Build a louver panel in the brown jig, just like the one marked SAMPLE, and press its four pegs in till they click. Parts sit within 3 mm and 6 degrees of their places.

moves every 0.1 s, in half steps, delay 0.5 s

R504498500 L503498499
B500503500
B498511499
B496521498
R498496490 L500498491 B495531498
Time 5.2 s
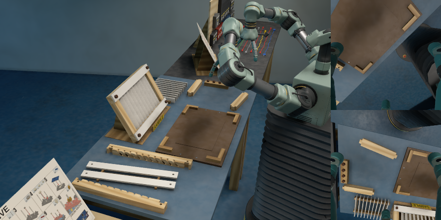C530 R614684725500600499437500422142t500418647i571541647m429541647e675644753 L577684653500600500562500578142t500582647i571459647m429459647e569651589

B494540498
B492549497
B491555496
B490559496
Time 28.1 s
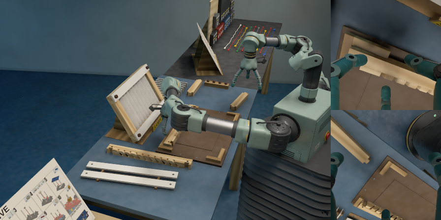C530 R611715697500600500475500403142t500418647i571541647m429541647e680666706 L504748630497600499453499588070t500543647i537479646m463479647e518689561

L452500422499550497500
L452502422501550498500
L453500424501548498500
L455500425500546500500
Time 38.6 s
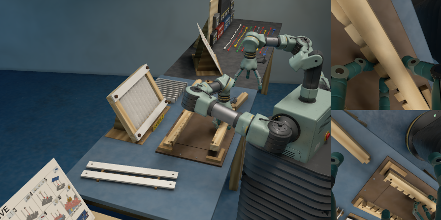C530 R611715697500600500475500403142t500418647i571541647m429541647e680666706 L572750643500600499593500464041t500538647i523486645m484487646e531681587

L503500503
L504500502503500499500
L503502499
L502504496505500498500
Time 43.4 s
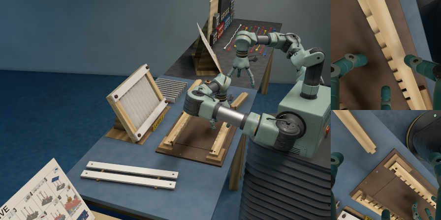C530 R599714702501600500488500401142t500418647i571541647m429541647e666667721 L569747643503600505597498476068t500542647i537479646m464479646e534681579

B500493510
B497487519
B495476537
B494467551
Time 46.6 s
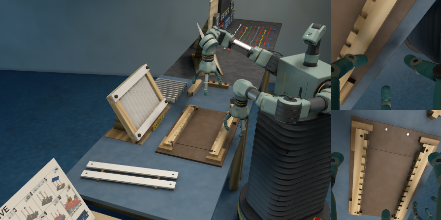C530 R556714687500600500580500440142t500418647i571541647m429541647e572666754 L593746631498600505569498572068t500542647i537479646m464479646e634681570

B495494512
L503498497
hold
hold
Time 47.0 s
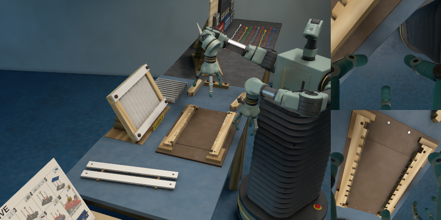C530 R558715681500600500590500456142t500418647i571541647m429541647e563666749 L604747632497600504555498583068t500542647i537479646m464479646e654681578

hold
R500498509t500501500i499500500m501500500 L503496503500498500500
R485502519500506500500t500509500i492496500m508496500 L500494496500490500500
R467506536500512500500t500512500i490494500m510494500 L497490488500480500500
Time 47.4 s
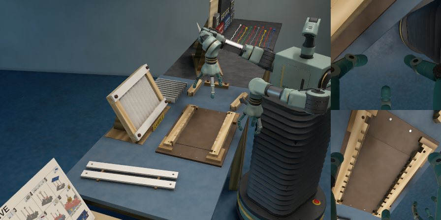C530 R559715679500600500591500459142t500418647i571541647m429541647e561666748 L606747632497600504552498585068t500542647i537479646m464479646e657681579

R444510558500520500500t500511500i491494500m509494500 L495486482500468500500
R426516577500524500500t500508499i491495499m509495499 L493482482500462500500
R416518590500528500500t500506500i491495500m509495500 L491480481500456500500
R411520596501530503500t500505500i491495500m509495500 L489478480500452500500
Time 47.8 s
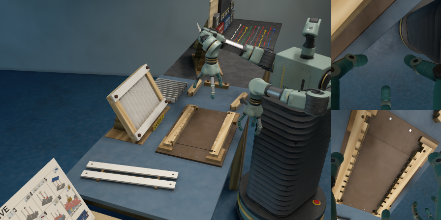C530 R558715680500600500591500459142t500419647i570541647m430541647e562667749 L606747632497600504552498586068t500542647i537479646m464479646e657681579

R410520598501530503500t500506500i490494500m510494500 L488476477498450499500
R411520596501530503500t500507500i490494500m510494500 L489476475498450499500
R409520595502530501500t500508500i490494500m510494500 L489476475500450500500
R410520598502530501500t500508500i490494500m510494500 L487478475500450500500
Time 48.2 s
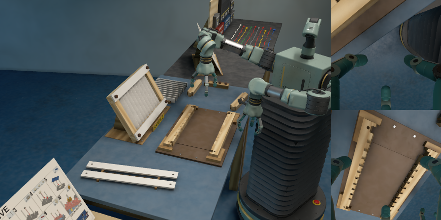C530 R551717687501600500587499451120t500432647i559534647m441534647e562669756 L605745630497600504539498592068t500542647i537479646m464479646e657680579

R410520598500530500500t500508500i490494500m510494500 L489478475500448500500
R413520601499532502500t500508500i490494500m510494500 L487478475500448500500
R417522603501534503500t500508500i489494500m511494500 L489478475500448500500
R422524607501536503500t500511500i489494500m511494500 L489476475501450498500
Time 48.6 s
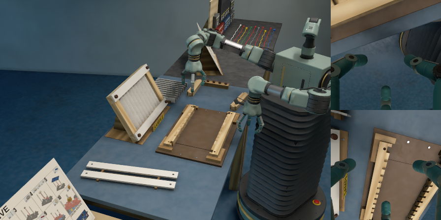C530 R537720703500600500578500438098t500439647i548528647m452528647e565673766 L603742627496600503514498599068t500542647i537479646m464479646e658679579

R427524610501538503500t500512500i489494500m511494500 L489476475501450498500
R434526615502540501500t500512500i489494500m511494500 L489476475501450498500
R443528619502542501500t500512500i489493500m511493500 L488478477498450499500
R453530621502544501500t500512500i493496500m507496500 L488478477498450499500
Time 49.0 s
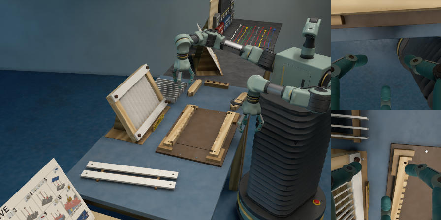C530 R522724718501600500567499426074t500449647i536521647m464521647e567677772 L600739623496600502486498599068t500542647i537479646m464479646e658678579

R463532622501546503500t500512500i495497500m505497500 L488478477498450499500
R472532621501546503500t500513500i497498500m504498500 L489476475500448500500
R484532620501548503500t500503499i494496498m506496498 L489476475500448500500e493500506
R494532618502548501500t500513494i481489489m519489489 L489476475500450500500
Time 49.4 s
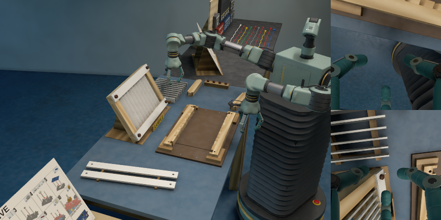C530 R510728735500600500551500414046t500462647i524514647m476514647e568680775 L598735619497600501459498591068t500542647i537479646m464479646e659676579

R504532614502548501500t500503499i496498498m503498498 L489478475500450500500
R512532610502548501500t500513495i488494493m511494493 L488478477501450498500
R521532610501548503500t500496503i508506504m492506504 L488478477501450498500
R529532607499548502500t500500501i501501501m499501501 L488476477500450500500
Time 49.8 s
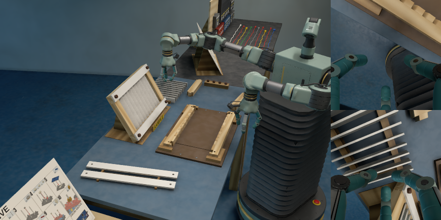C530 R503734755500600500528500404025t500477647i517510647m484510647e569683779 L595732615497600500436499577068t500542647i537479646m464479646e658675580

R535532603500546500500t500495503i508505504m492505504 L489476475500448500500
R538530598500544500500t500498502 L489476475500448500500
R535526583502538501500t500499501 L489478475502448501500
R530520566500530500500 L487478475502450501500
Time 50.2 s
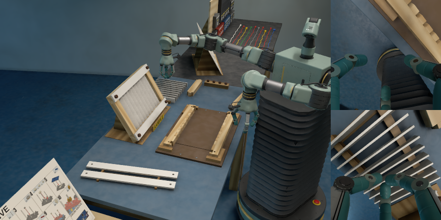C530 R503739773500600500502500400005t500485644i507504643m492504643e573687785 L593729612498600499417499556068t500542647i537479646m464479646e658674580

R519512541500520500500m499501501 L489478475502450501500
L489478475500450500500
R508498508 L489478475500450500500
R505496502 L489478475500450500500
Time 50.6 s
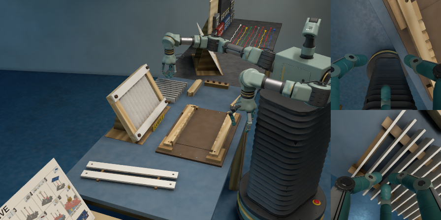C530 R508745790500600500477500403014t500483646i512507645m487507645e578692792 L591726608499600499405499531068t500542647i537479646m464479646e657673581

L489476475500448500500
L489476475500448500500
L489476475502450501500
L488478477502450501500
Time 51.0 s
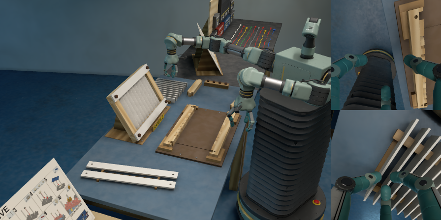C530 R511748798500600500463500407018t500483646i514508646m485509647e582694796 L588722604499600499400499500068t500542647i537479646m464479646e656671583

L490480478502454501500
L491480481500458500500
L493482482500462500500
L494484484500468500500
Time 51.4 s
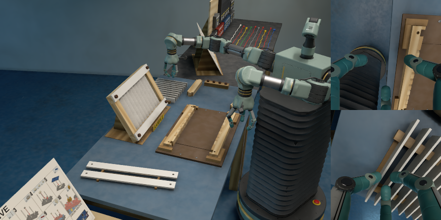C530 R511748798500600500463500407018t500483646i514508646m485509647e582694796 L586719600499600499403499476068t500542647i537479646m464479646e655670584

L498488490500478500500
hold
hold
hold
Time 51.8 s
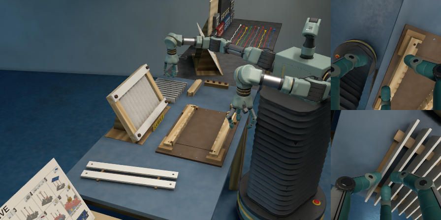C530 R511748798500600500463500407018t500483646i514508646m485509647e582694796 L584716597499600500413500452068t500542647i537479646m464479646e653669586

hold
hold
hold
R506494496
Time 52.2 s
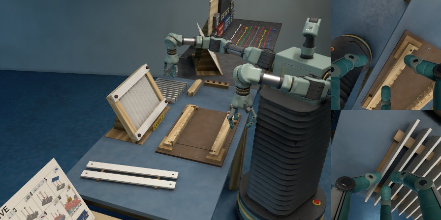C530 R511748798500600500463500407018t500483646i514508646m485509647e582694796 L582715595500600500420500440068t500542647i537479646m464479646e652668588

hold
hold
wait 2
R504510500
R505524498
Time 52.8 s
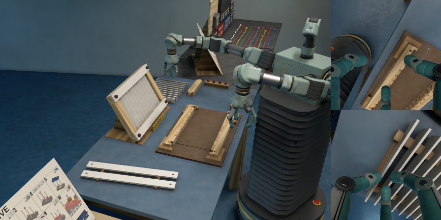C530 R511748798500600500463500407018t500483646i514508646m485509647e582694796 L582714595500600500421500439068t500542647i537479646m464479646e652668588

R507536499
R505538498
R504540500
R504538500500500500500
R504526500
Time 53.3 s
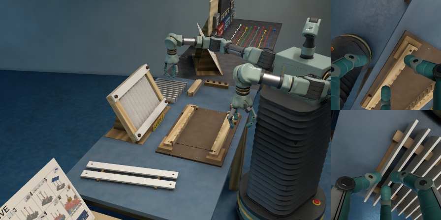C530 R511749798500600500463500407018t500483646i514508646m485509647e582694796 L582714595500600500421500439068t500542647i537479646m464479646e652668588

hold
hold
Rt500504501i497498501m504498500 L504498500
Rt500505501m505497500
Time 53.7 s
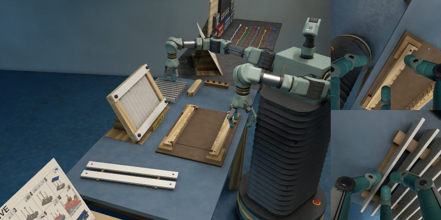C530 R512756798500600501463501407018t500483646i514508646m485509647e583696797 L582715595500600500421500439068t500542647i537479646m464479646e652668588

Rt500505500i496498500
Rt500506500i495497500m505497500
Rt500502499i495497499m505497499
Ri499499499m505497499
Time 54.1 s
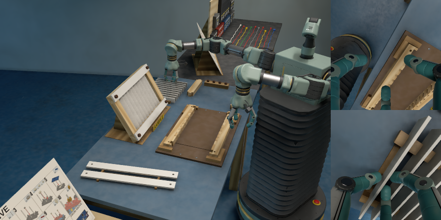C530 R512758798500600500463501407018t500483646i514508646m485509647e582696797 L582715595500600500421500439068t500542647i537479646m464479646e652668588

Rm506496499
Rt500503499i498498499m502498499
Rt500511495i488492494m510493493
Rt500519490i479487486m519488485
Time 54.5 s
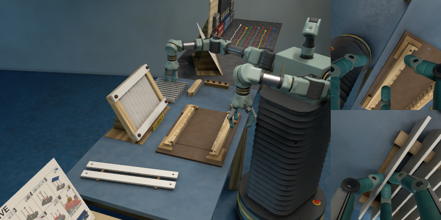C530 R512758798500600500463501407008t500488648i510506647m490506647e582696797 L582715595500600500421500439068t500542647i537479646m464479646e652668588

R504494500t500523486i475485480m524484479
R504478500m523485480
R503460499
R503444499
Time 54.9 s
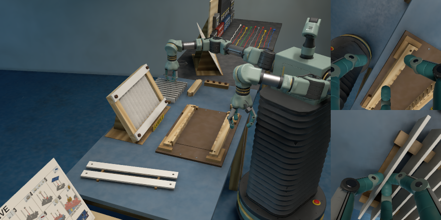C530 R512759798500600500463500407005t500487647i509506646m493505647e582696797 L582715595500600500421500439068t500542647i537479646m464479646e652668588

R503438497
R506436496500498500500
R509438491503496499500
R516452474503488499500
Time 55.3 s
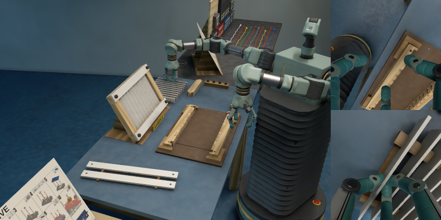C530 R512756798500600500463501407000t500489647i505505645m495505646e583696797 L582715595500600500421500439068t500542647i537479646m464479646e652668588

R524468456505480498500
R535484432507468499500
R542492416510460498500
R549496404512456499500
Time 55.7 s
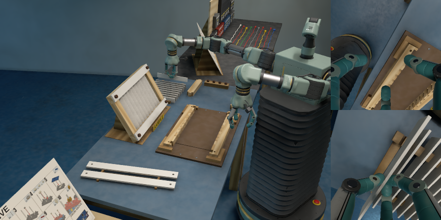C530 R512748798500600500464500407000t500489646i505505645m495505646e583695797 L582715595500600500421500439068t500542647i537479646m464479646e652668588

R552498398512452499500
R553500395513452501500
R553500395511450500500
R553498395511450500500
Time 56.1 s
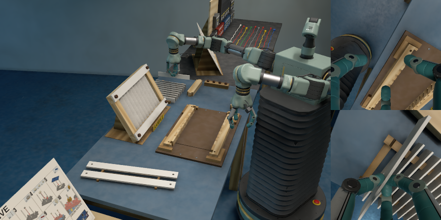C530 R515744790501600503475503403000t500489646i505505645m495505646e584695798 L582715595500600500421500439068t500542647i537479646m464479646e652668588

R553498395510450502500
R553498395512450503500
R553500395511452505500
R555500395511452505500e469478466 Le493502506
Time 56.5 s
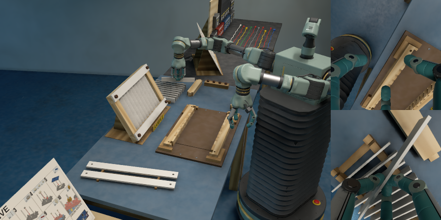C530 R522744774499599511500511401000t500489646i505505645m495505646e585696799 L582715595500600500421500439068t500542647i537479646m464479646e652668588

R553500395509450504500
R553498395508450506500
R555498395510450507500
R554500397510450507500
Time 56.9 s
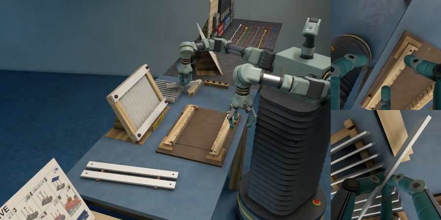C530 R530745756493598517530518406000t500489646i505505645m495505646e582695797 L582715595500600500421500439068t500542647i537479646m464479646e652668588

R549500399508450508500
R545500400508450508500
R541500402507450510500e458468427
R539500403507450510500e459468420
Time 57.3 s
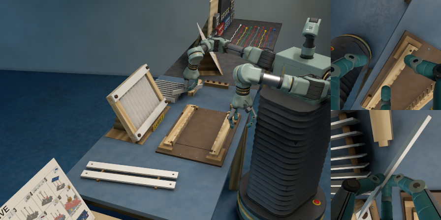C530 R537745739485597520553525419000t500489646i505505645m495505646e577691791 L582715595500600500421500439068t500542647i537479646m464479646e652668588

R536500404504450511500e463468420
R532500405504450511500e465474421
R528500407504450511500
R523500409504450511500
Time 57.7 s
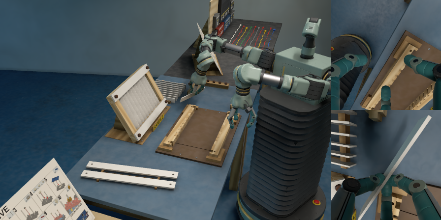C530 R543745723476595519571531437000t500489646i505505645m495505646e570686780 L582715595500600500421500439068t500542647i537479646m464479646e652668588

R520500410501450512500
R518500411501450512500
R513500412501450513500
R510500413499450513500
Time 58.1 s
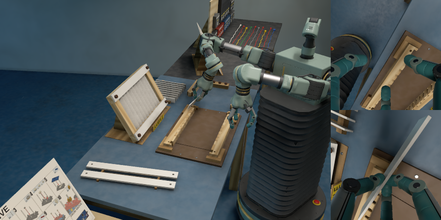C530 R547746707465593514584537460000t500490646i505505645m495505646e564681768 L582715595500600500421500439068t500542647i537479646m464479646e652668588

R505500415499452513500
R502500418499450513500
R496500420499450513500
R494500421497450512500
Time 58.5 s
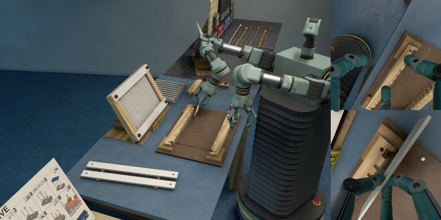C530 R549746693457590505589543484000t500490646i505505645m495505646e560679757 L582715595500600500421500439068t500542647i537479646m464479646e652668588

R492500420495450511500
R491500422495450511500
R491500422494450513500e495510476
R489500421492450512500
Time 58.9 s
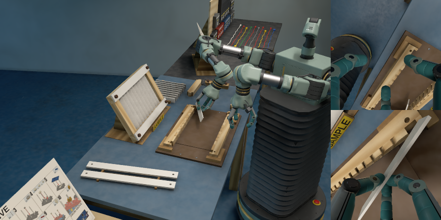C530 R549747679451587493587549508000t500490646i505505645m495505646e558679749 L582715595500600500421500439068t500542647i537479646m464479646e652668588

R489500421492450512500
R488500423491450509500
R488498423491450509500
R488500423491450509500
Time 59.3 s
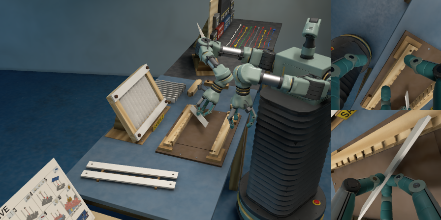C530 R547747666450584477578555530000t500490646i505505645m495505646e557681745 L582715595500600500421500439068t500542647i537479646m464479646e652668588

R488500423490450509500
R487500420490450509500
R487500422488452508500e496516479
R488500424488452508500e497516472
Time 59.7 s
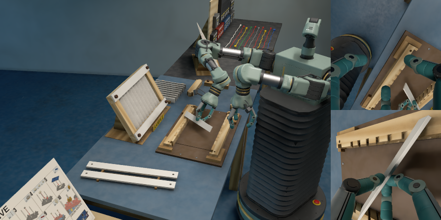C530 R544748655453580463566560545000t500490646i505505645m495505646e557682743 L582715595500600500421500439068t500542647i537479646m464479646e652668588

R488500429489456506500
R490498439491462505500
R493498453492470503500
R496496470494480504500
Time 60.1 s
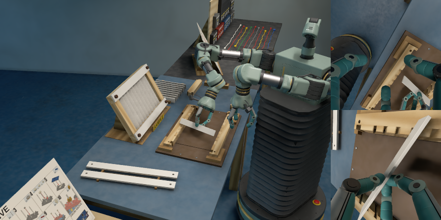C530 R542748640463576446547565559000t500490646i505505645m495505646e556687740 L582715595500600500421500439068t500542647i537479646m464479646e652668588

hold
R502496495497496501500
hold
hold
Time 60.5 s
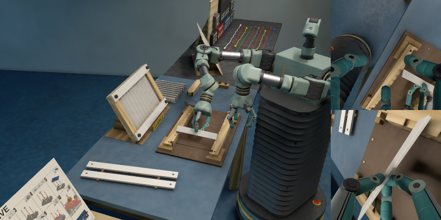C530 R540749631473572436533569565000t500490646i505505645m495505646e556688737 L582715595500600500421500439068t500542647i537479646m464479646e652668588

hold
hold
hold
hold
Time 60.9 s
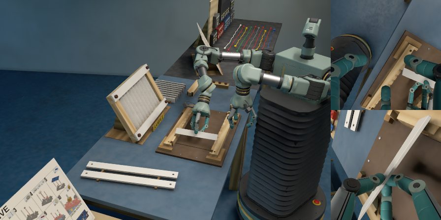C530 R539749628477571433528571565000t500490646i505505645m495505646e555689736 L582715595500600500421500439068t500542647i537479646m464479646e652668588

hold
R503506499497500501500
R503512499497500503500
R503520499494502504500
R503520499494502504500
R500514500
R499508502
R499506502500500504500
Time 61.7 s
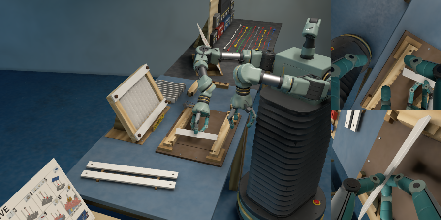C530 R539749628476570433528571564000t500490646i505505645m495505646e555690736 L582715595500600500421500439068t500542647i537479646m464479646e652668588

R500508500501500507500
R502510496
R502510490
R501512487
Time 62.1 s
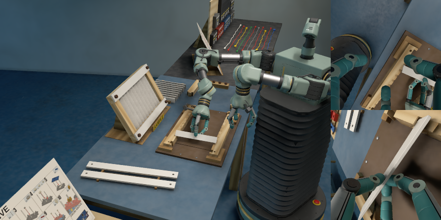C530 R539752628475568431527573562000t500490646i505505645m495505646e555693736 L582715595500600500421500439068t500542647i537479646m464479646e652668588

R500514485
R498514484
R498514484
R497516483
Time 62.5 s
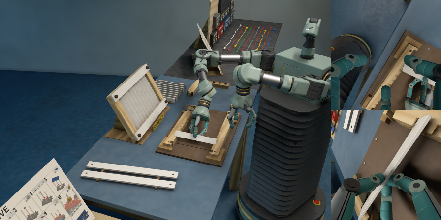C530 R538754627473567431525574563000t500489646i505504645m495505645e555694736 L582715595500600500421500439068t500542647i537479646m464479646e652668588

R498514486
R499510488
hold
hold
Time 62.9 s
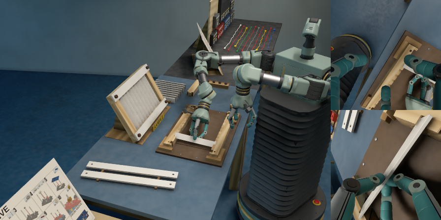C530 R538756625473567431525574563000t500489646i505504645m495504645e555696734 L582715595500600500421500439068t500542647i537479646m464479646e652668588

hold
hold
Rt500511494i488492492m512492492
Rt500499500i499500500m501500500
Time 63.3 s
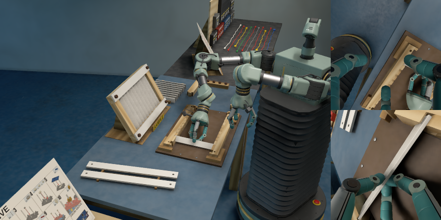C530 R537758623473568431525574563000t500489646i505505645m495504645e555698731 L582715595500600500421500439068t500542647i537479646m464479646e652668588

Rt500498500i501501500m499501500
Rt500498500i502501500m498501500
Rt500497499i503502499m497501499
Rt500496500i505502500m494503500
Ri506502500m494503500
Ri505502501m495502501
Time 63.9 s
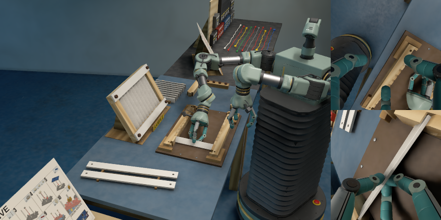C530 R537759623473568431525574563002t500488647i506505645m494505646e555698731 L582715595500600500421500439068t500542647i537479646m464479646e652668588

Rm497501501
Ri502501501
R507488510e499486502
R513474525t500501500m499500500e500480515
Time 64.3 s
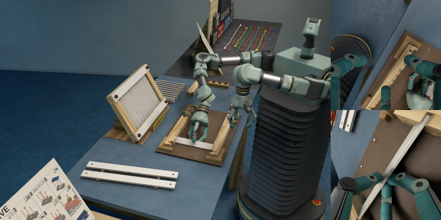C530 R537759623473568431525574563009t500484647i509507645m491507646e555698731 L582715595500600500421500439068t500542647i537479646m464479646e652668588

R515454535
R513436534
R509436535503508499500
R503446543504518500500
